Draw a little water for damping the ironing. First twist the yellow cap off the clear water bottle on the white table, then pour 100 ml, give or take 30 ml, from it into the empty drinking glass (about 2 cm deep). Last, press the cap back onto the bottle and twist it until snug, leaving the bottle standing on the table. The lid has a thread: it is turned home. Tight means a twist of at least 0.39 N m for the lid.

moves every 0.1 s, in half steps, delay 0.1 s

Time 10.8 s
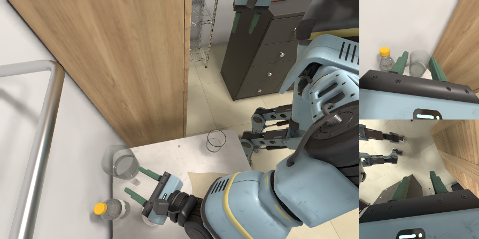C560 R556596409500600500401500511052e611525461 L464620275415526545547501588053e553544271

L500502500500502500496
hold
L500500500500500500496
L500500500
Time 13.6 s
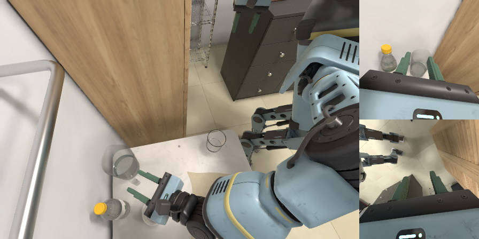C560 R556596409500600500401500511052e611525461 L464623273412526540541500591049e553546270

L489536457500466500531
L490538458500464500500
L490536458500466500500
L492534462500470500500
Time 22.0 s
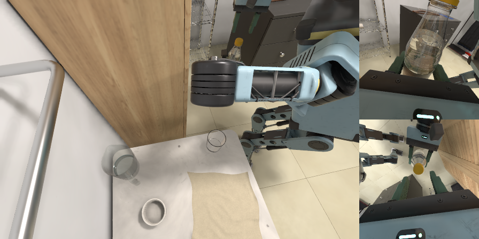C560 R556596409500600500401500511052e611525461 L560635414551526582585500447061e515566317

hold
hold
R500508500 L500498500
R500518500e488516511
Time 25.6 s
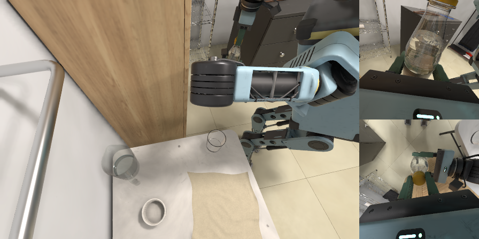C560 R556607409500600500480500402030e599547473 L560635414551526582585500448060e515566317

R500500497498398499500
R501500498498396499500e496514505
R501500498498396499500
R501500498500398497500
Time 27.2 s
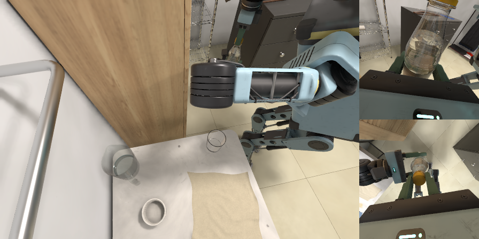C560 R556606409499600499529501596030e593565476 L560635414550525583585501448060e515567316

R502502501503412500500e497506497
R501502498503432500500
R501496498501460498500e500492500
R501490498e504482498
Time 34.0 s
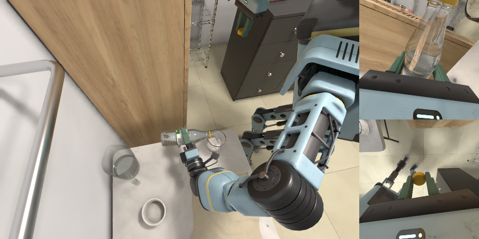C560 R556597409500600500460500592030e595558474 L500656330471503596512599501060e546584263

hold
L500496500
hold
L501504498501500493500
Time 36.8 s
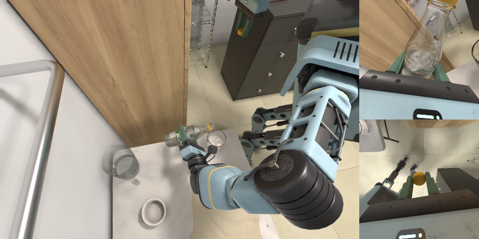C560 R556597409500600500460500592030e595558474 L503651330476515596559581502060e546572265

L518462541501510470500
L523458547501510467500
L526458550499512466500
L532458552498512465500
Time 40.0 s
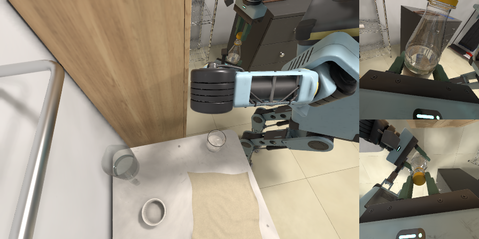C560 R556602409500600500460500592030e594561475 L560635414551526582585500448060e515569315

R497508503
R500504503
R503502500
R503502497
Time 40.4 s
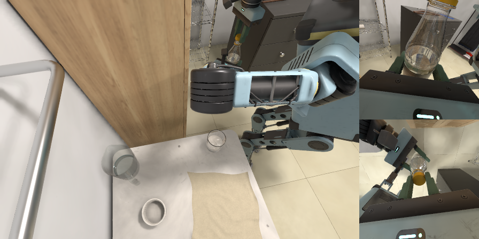C560 R556604410500600500460500592030e594562476 L560635414551526582585500448060e515569314

R501502496
R498502496
R496500499
R496500502
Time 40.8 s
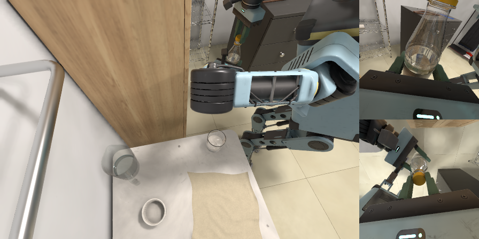C560 R556605409500600500460500592030e594562475 L560635414551526582585500448060e515569314

R497502503
R502502504
R503502503
R504500498
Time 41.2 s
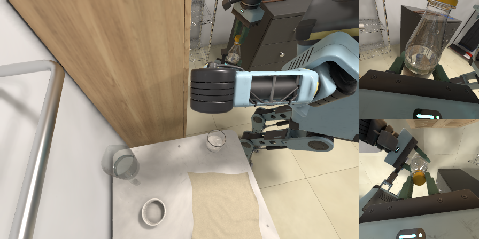C560 R556605410500600500460500592030e594562475 L560635414551526582585500448060e515569315

R501500496
R498500496 L500498500
R496502499
hold
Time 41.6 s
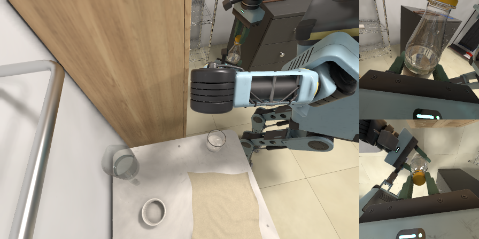C560 R556605409500600500460500592030e594562475 L560635414551526582585500448060e515569315

R499502502
R502504501
R504504501
R503502500
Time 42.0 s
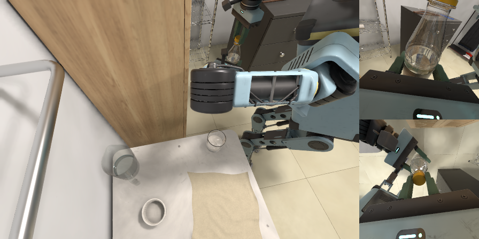C560 R556606410500600500460500592030e594563475 L560635415551526582585500448060e515569315

L500498500500498500500
hold
hold
R499504502
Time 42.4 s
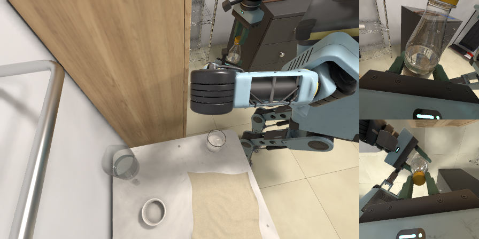C560 R556606409501600499460501592030e594563476 L560635415550526583585501448060e515569314

R500508503502504501500
R500508503503526503500
R499506502503554503500
R499504502503580503500
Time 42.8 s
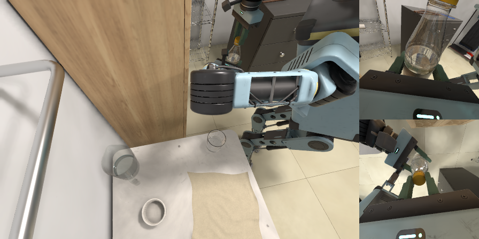C560 R556607409501600499467502594030e594563476 L560635415550526583585501448060e515569314

R499504502503596503500e507476498
R500504503504602501500
R502504501503604500500
R502506501502604501500
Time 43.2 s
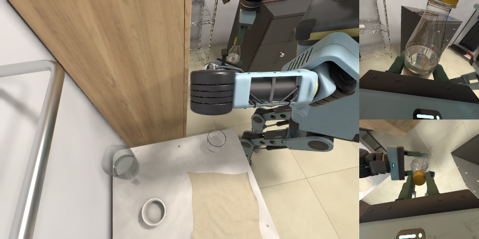C560 R556606409500600499531501595030e595559476 L560635415550526583585500448060e515570314

R502506501504604501500e509470495
R500504500503604500500
R500504500503604500500
R500504500502604501500
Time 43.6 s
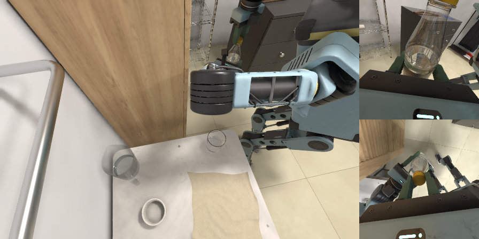C560 R556606410500600499588501547030e597554475 L560635415550525583585500448060e515570314

R502504501502604501500e511470493
R502504501500606500500
R501504498500606500500
R500504500500604500500e510470488
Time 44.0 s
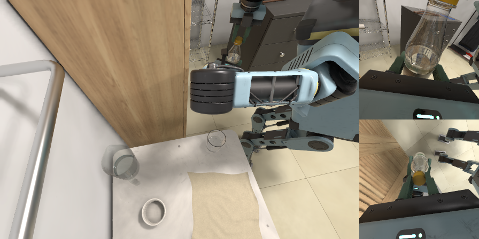C560 R556606410499600500598500483030e599548474 L560635415550526583585500448060e515569314

R498504499500604500500
R500504500500604500500
R501504498502602501500
R500502500500604503500e515466481
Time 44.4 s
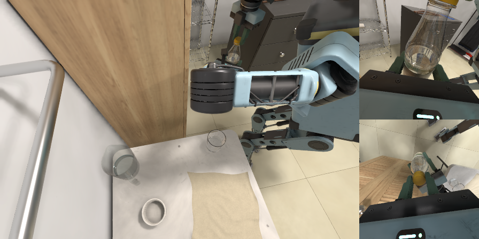C560 R556607410500600500559500419030e601542471 L560635415550526582585499448060e515569315

R500502500500604503500
R500502500499604502500
R498502499500604503500
R498504499500602503500e507482488
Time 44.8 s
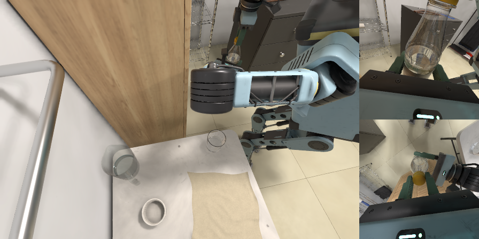C560 R556607410501600500477501403030e604535467 L560635415550527582585500448060e515569315

R498502499500600503500e503494497
R499502502500592503500e497510510
R499502502500582503500e496512512
R496502502500568503500e499506507
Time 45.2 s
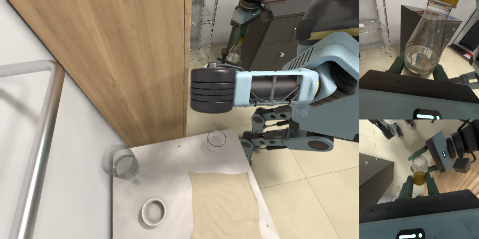C560 R556607409501600501423501436030e605534466 L560635415550526582585500448060e515568315

R497502500500556503500e499506507
R497502500500546503500
R499502502500538503500
R499502502500526503500
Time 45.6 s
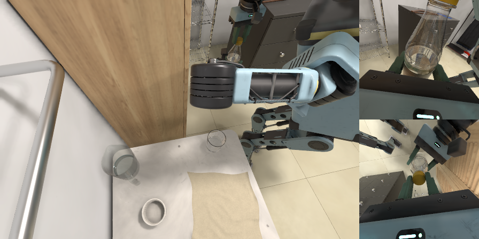C560 R556607409501600500403501476030e604536467 L560635414553526581583500445060e515567317

hold
R497502500
hold
R497502500499510502522
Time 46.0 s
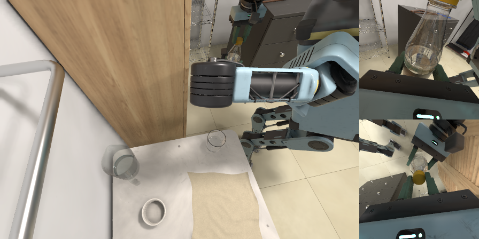C560 R556607410501600500401501483030e605535467 L560635414553526580583500445060e515567317

hold
R500500500502506501500
hold
R500498500
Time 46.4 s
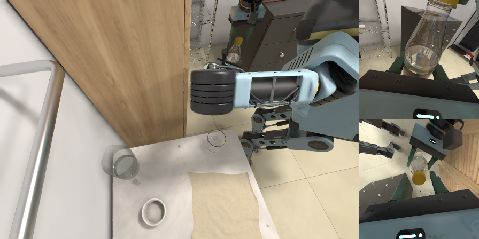C560 R556607410500600500401500486052e605535467 L560634414550526583586500448060e515569314

R500490500
R501476498
R501456498
R501442498e506496508 L500498497
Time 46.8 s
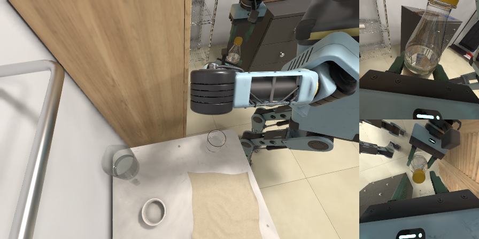C560 R556605410500600500401500487052e605534466 L560635415550526583585500448060e515569314

R500442500e501506511 L499500489500502500500
R499454502e502502507 L495500475500504500500
R500474500 L489500450500504500500
L484494428500504500500
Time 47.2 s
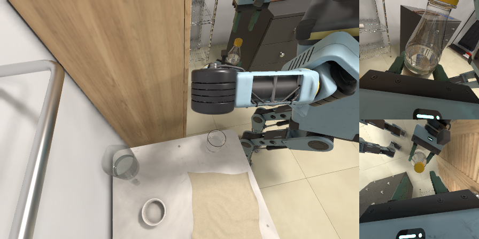C560 R556593410500600500401500487052e606533468 L559635412551526582585500447060e515568313

L472490410500500500500
L459482405500496500500
L448474406500488500500
L442466414500482500500
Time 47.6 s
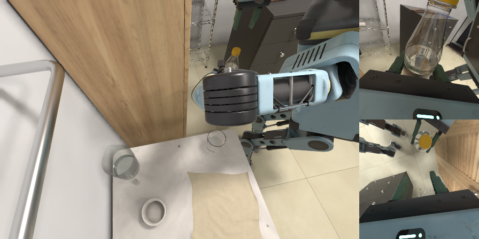C560 R556592410500600500401500487052e606533467 L553633394551526582585500447060e522559300

L435458421500476500500e563440445
L427452428500470500500e564432462
R500500503 L420452430500464500500e566440466
L419454431500462500500e564446472
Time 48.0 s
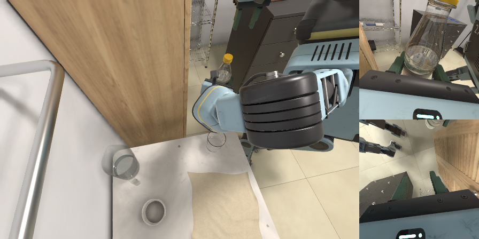C560 R556592409500600500401500487052e606533467 L539625377536526590593500463060e535546287

L420458427502462501500e559454478
L421464423502462501500e557466474
L423472417500460500500e554478475
L424478412500460500500e545480483
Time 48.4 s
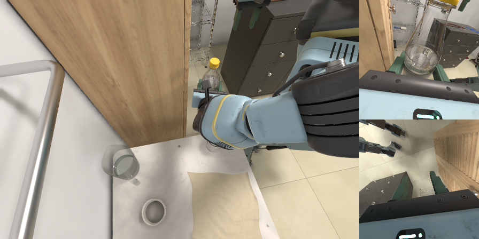C560 R556592410500600500401500487052e606533468 L522616361510526596599500490060e548537281

L425484408500460500500
L428488405500460500500
L430494402500460500500
L432496400500462500500
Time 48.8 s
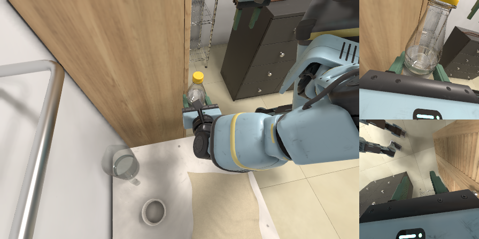C560 R556592410500600500401500487052e607533468 L509613345486526595599500515060e556533277

L433498399500462500500
L434502397500460503500
L437504394499460502500
L438506395500462500500
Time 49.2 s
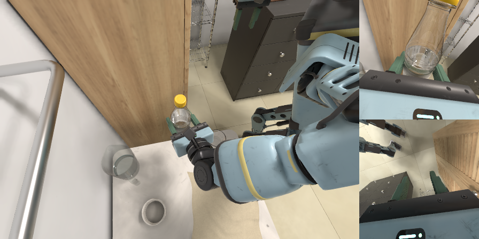C560 R556592410500600500401500487052e606533468 L493613321457526586589500545060e560534274

L438508395500462500500
L438512395500460500500
L435514396500460500500
L436514398500460500500
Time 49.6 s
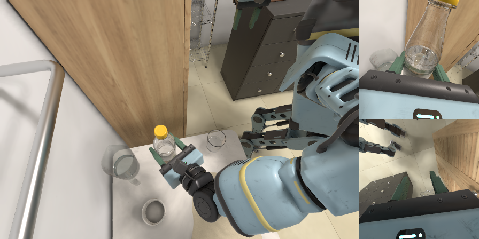C560 R556592410500600500401500487052e607533468 L480616299435526571574500568060e560538271

L436518401499460502500
L433522404499460502500
L433528412500460500500
L432534419500460500500
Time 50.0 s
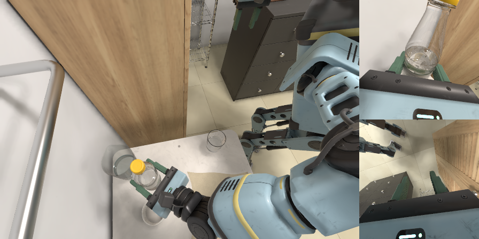C560 R556592410500600500401500487052e607533468 L466620278417526550552500586060e557546267

L432542429500460500500e472554490
L428552439500460500500e469564490
R500500500 L427566456500460500500
L429576470500462500500
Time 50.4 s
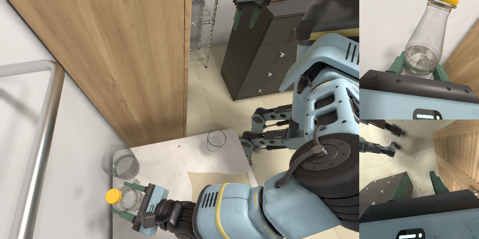C560 R556592410500600500401500487052e607533468 L451630263407526525526500597060e552558265

L441584480500468500500
L454582483500474500500
L469576488500482500500
L479566491500488500500
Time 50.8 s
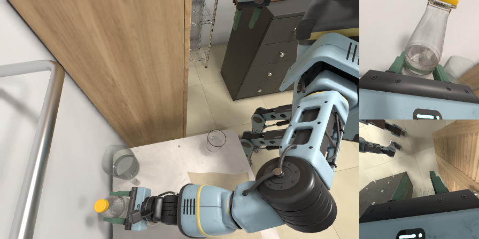C560 R556592410500600500401500487052e606533468 L438648259403526503503500600060e547580263

L488554496
L494542498500496500500
L498528499
L500514500
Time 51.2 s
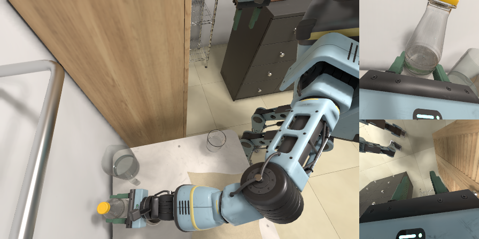C560 R556592410500600500401500487052e606533468 L435660258403526498498500600060e545594265

L500504500
hold
L500502500
hold
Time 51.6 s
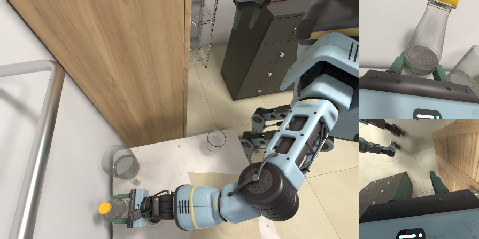C560 R556592410500600500401500487052e606533467 L435662258403526497497500600060e545596266

L500504500500500500534
hold
L500502500
hold
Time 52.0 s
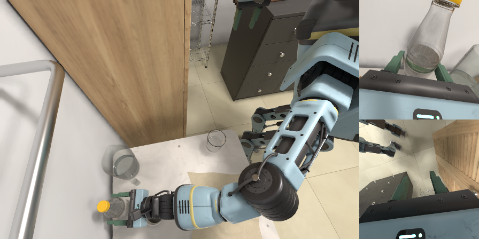C560 R556592410500600500401500487052e606533468 L435663258404526497497500600071e545596266

hold
hold
L503500500
L510498500
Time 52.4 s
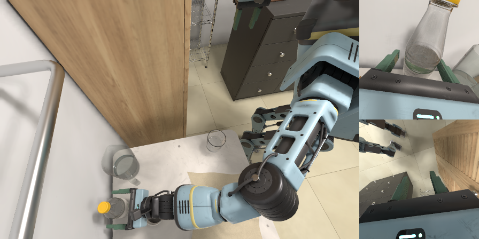C560 R556592410500600500401500487052e606533467 L435663258403526497497500600094e545596266

L524492502
L547482502
L567472503
L584460504
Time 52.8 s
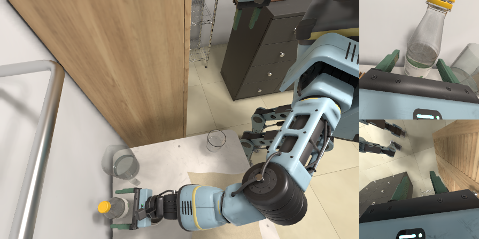C560 R556592410500600500401500487052e606533467 L439661258403526497497500600094e546589264

L591450505
L584446504
L570450503
L548464501
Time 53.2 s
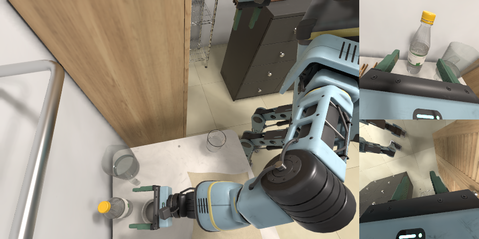C560 R556592410500600500401500487052e606533467 L459651259403526497497500600094e548568264

L528478500
L513490500
hold
hold
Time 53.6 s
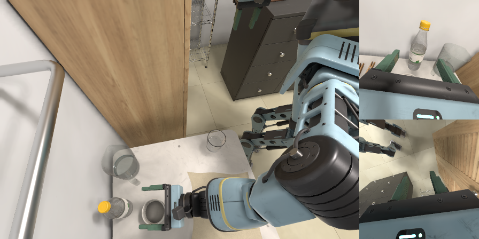C560 R556592410500600500401500487052e606533467 L466645258403526497497500600094e549560266

hold
hold
hold
hold
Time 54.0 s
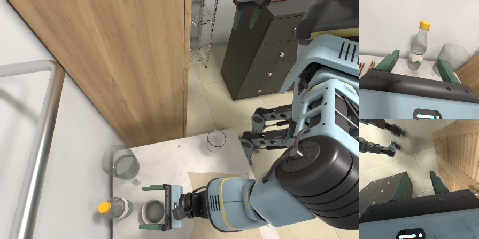C560 R556592410500600500401500487052e606533467 L466645258403526497497500600094e549560266

hold
hold
hold
hold
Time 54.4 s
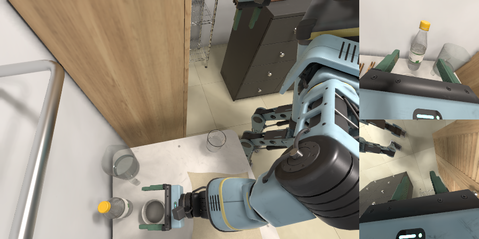C560 R556592410500600500401500487052e606533467 L466645258403526497497500600094e549560266

hold
hold
hold
hold
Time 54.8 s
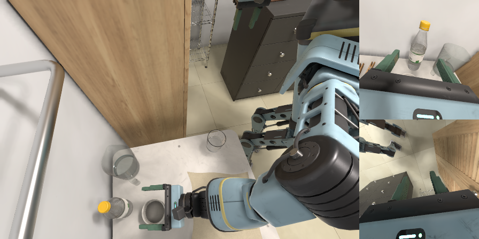C560 R556592410500600500401500487052e606533467 L466645258403526497497500600094e549560266

hold
hold
hold
